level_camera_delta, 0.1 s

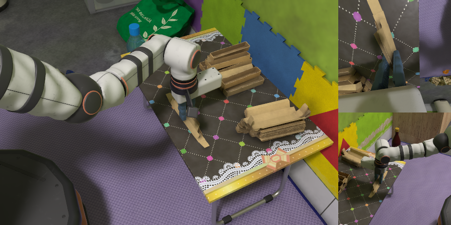R 38 635 551, 4 100 2, -88 5 -46, 13. Camera 959, -1 75 66, 100 1 0

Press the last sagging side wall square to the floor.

R502500501500500500499
